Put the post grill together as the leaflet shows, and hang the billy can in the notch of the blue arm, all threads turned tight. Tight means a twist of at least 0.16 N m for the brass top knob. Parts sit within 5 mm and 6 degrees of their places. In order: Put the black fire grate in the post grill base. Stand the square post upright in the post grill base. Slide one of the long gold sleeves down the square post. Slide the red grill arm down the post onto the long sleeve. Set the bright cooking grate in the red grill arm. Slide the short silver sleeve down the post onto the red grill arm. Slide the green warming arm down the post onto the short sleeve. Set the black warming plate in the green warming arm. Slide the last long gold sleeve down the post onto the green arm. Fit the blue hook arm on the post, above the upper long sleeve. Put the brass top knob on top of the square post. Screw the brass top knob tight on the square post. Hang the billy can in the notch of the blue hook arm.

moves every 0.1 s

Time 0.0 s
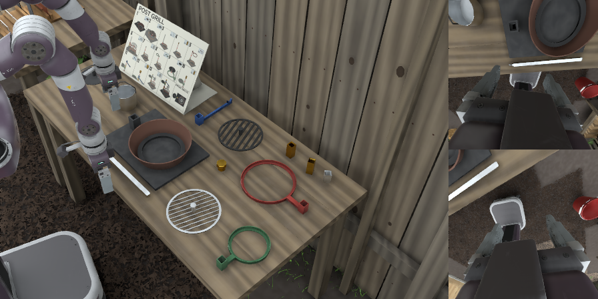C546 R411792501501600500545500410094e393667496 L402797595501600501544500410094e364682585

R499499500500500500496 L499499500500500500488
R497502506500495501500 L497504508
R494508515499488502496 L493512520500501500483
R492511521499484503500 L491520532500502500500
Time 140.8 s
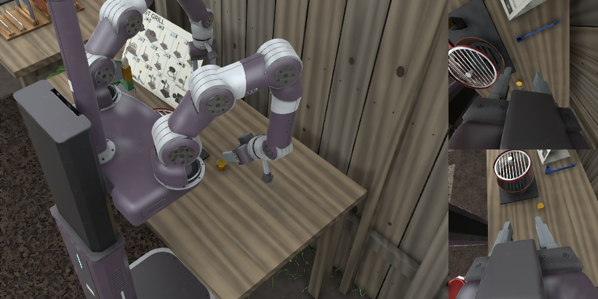C546 R507786523451568554575500567050e530678489 L481788620501600499598499521050e452676589

L500507500500496494500
L502514500501491489500
L503518501503488489500
L502520502506487490500
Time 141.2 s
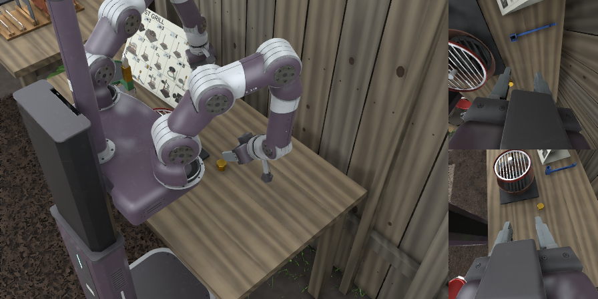C546 R506786523451568554575500567050e530678489 L483795620515599503593485534050e451678592

L499522503510488494500
L499522504513490498500
L501519504513493501500
L498516502512495504500
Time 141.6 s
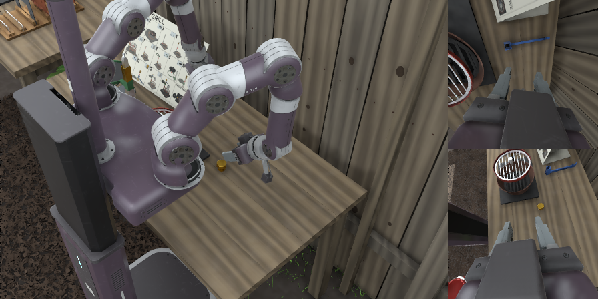C546 R506786523451568554575500567050e530678489 L483804622516596522587476542050e456683592

L496515502511495506500
L495516502512496508500
L496516503514497510500
L496515503514497511500
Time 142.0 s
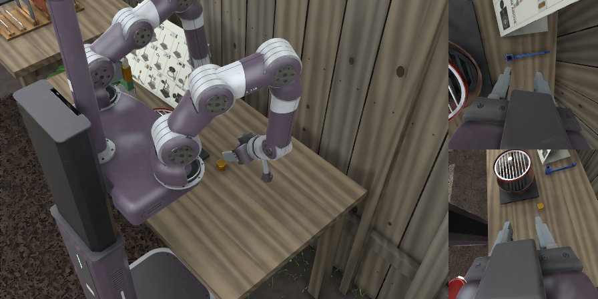C546 R506786523451568554575500567050e530678489 L481811623502592540588480543050e465691588

L496515502513496512500
L496515502512495513500
L496514502511495513500
L496514501511494512500
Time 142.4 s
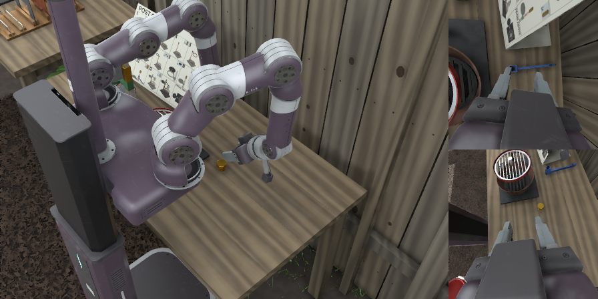C546 R507786523451568554575500567050e530677489 L480818625481582554587489547050e473703583

L496514501510492512500
L496514500508490511500
L496514500506488510500
L496515499504486509500
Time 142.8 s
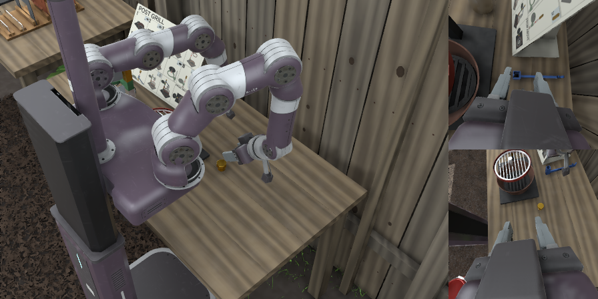C546 R507786523451568554575500567050e530677489 L479824625459571557580498561050e478718578

L496517498502486507500
L497522498501490503500
L498524499
L499515500500499499500
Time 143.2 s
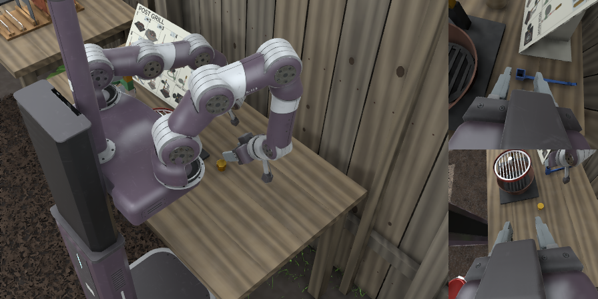C546 R507786523451568554575500567050e530677489 L478833624448568552571501570050e478734577

L499504500
hold
hold
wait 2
L499499501
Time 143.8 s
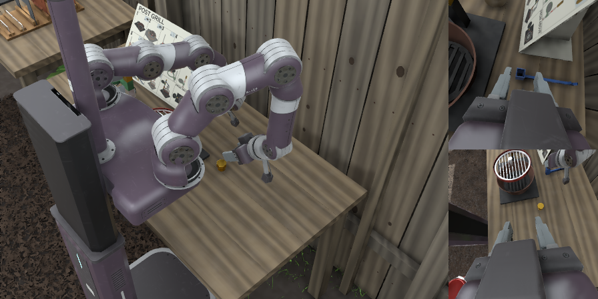C546 R507786523451568554575500567050e530678489 L478834624449568552571500570050e477735577

hold
hold
L498502500
L496514501
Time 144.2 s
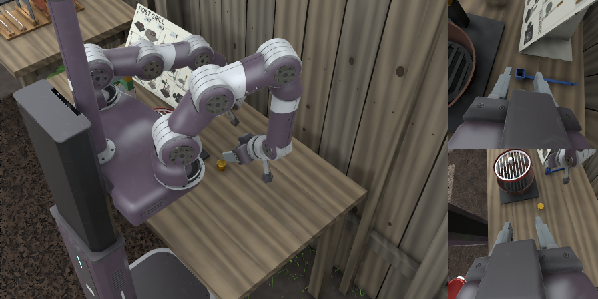C546 R507786523451568554575500567050e530678489 L478834624449568552571500570050e477735578

L493526503
L490527506501500499500
L488521508
L492511506
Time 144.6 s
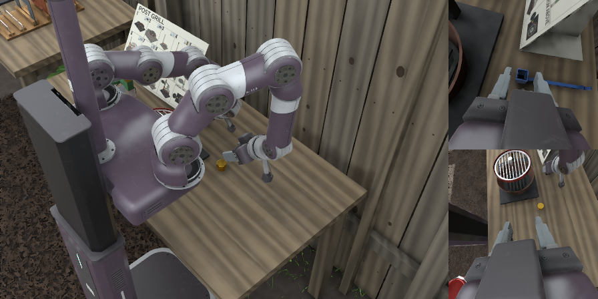C546 R507786523451568554575500567050e530677489 L474845627449568552571500570050e474746578

L497503502500500500500
hold
L499499499500500500460
L499499499500500500460
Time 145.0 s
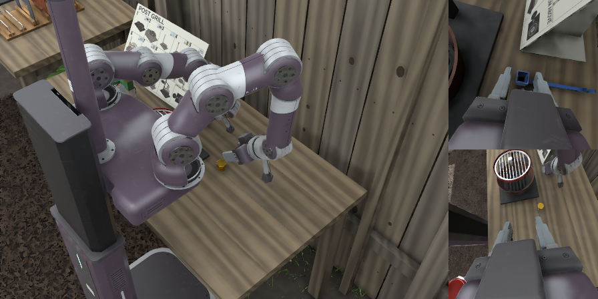C546 R507786523451568554575500567050e530678489 L474846628449568552571500570036e473748579

L499499500500500500464
hold
L498496500
L497479499
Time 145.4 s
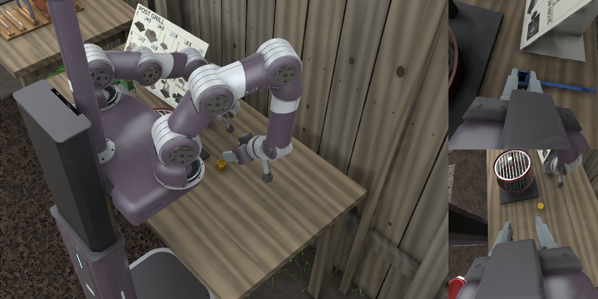C546 R507786523451568554575500567050e530678489 L473845628449568552571500570024e473747579

L495460500500502500500
L490453500501508500500
L485455499501514500500
L481459499500517500500
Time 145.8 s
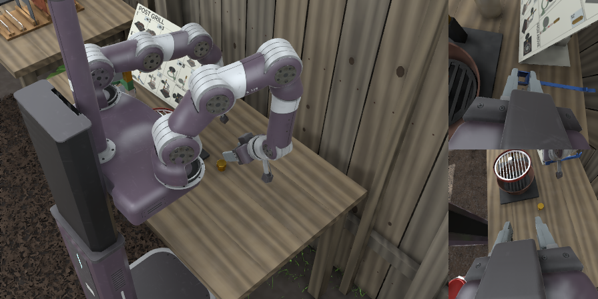C546 R507786523451568554574500567050e530678489 L470828627456568559580499561024e476724581

L478461499500517501500
L477462499500517501500
L478463499501518501500
L478463498501518500500
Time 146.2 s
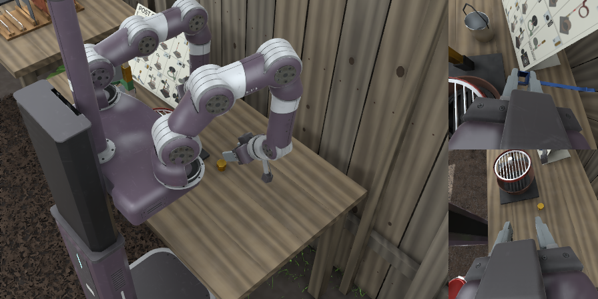C546 R506786523451568554575500567050e530678489 L462814627471569567592500540024e473704584

L478463498500518500500
L478463498500518501500
L478464499501518501500
L479464499501518500500
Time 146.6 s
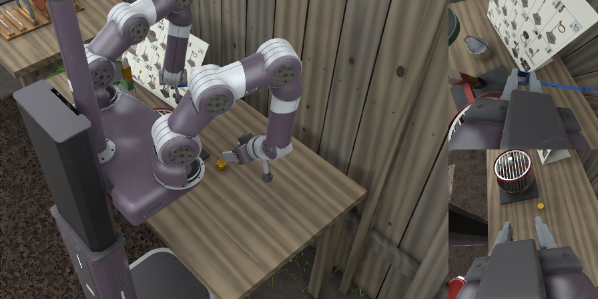C546 R506786523451568554575500567050e530678489 L452797625494569573600500508024e462689588

L480464497500518499500
Re501500500 L480464497500518500500e453467508
L479464497501518500500
L479463497501518500500
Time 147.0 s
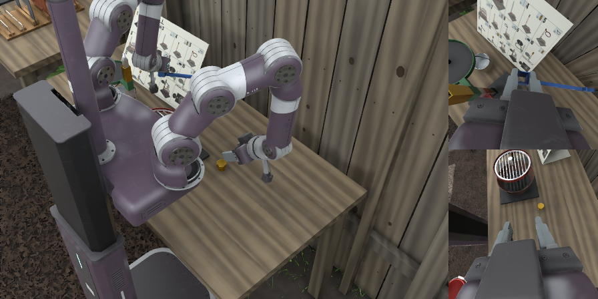C546 R506786523451568554575500567050e530678489 L443781623515569571598500480024e442674592

L479463498501518499500
L479463498501518499500
L479463497500518499500
L480462497500519499500
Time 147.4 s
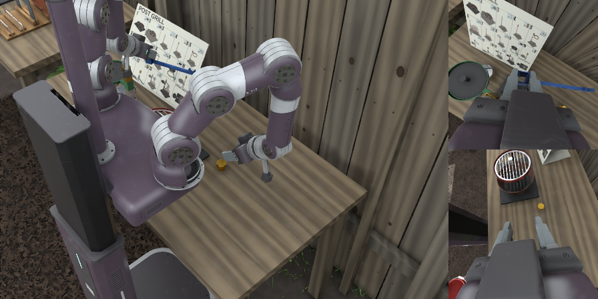C546 R506786523451568554574500567050e530678489 L436767622532568565590499457024e414657581

L479462498501519500500
L476464498502518500500
L473469497502517500500
L467486497501513501500
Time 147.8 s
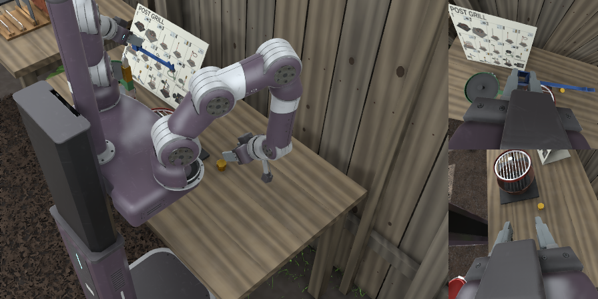C546 R506786523451568554574500567050e530678490 L425751618552568552572499430024e401647564

L466502497500507501500
L477505499500503500500
hold
L498499502
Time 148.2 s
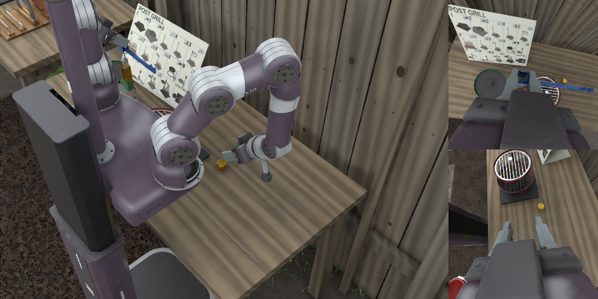C546 R506786523451568554575500567050e530678489 L416752617555568548567499425024e395648566

hold
hold
hold
L497503496500500499500
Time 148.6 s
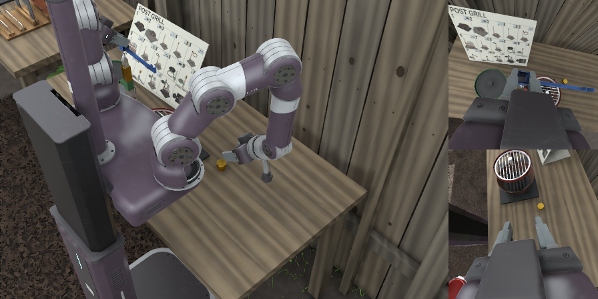C546 R506786523451568554575500567050e530678489 L416752617554568548567500425024e395648566

L497507492
L498510493
L499511496e495508509
L499512498
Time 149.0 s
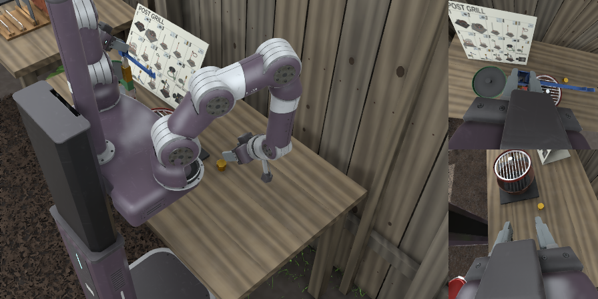C546 R506786523451568554575500567050e530678489 L415756615555568549567499425024e392651570

L499512499
L499512499
L500512498
L500512498
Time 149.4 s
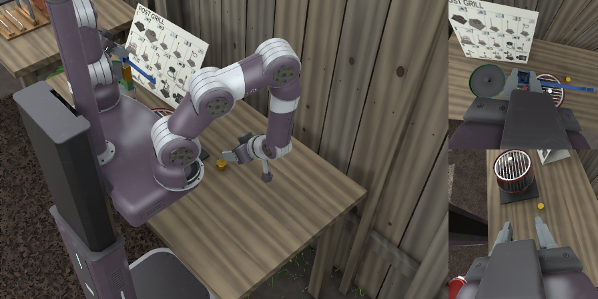C546 R506786523451568554575500567050e530678489 L415762615555568549567500425024e389655575

L500513499
L500513499
L499511498
L499506498
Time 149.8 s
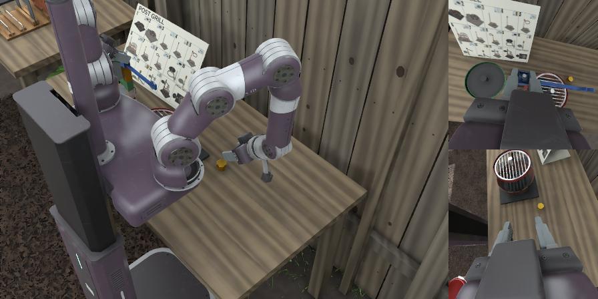C546 R506786523451568554575500567050e530678489 L415767616555568549567500425024e386660580

hold
hold
hold
L500501500500500500524
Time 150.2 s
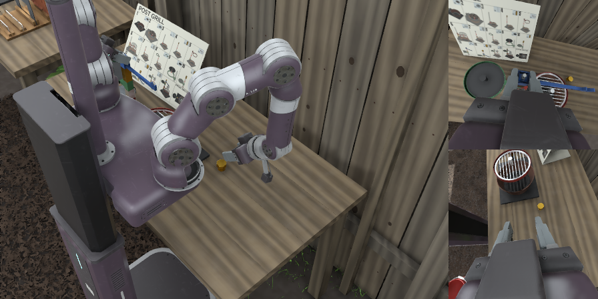C546 R506786523451568554575500567050e530678489 L415768615555568549567499425024e386661581

hold
hold
hold
L498496498
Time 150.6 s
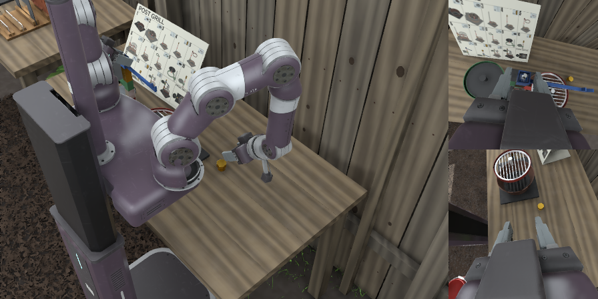C546 R506786523451568554575500567050e530678489 L415769615555568549567499425048e386661581

L491484493e502486479
L485471491499498501500e510476461
Re500500500 L497468506495495505500e532474458
L515471525492491508503e545478466
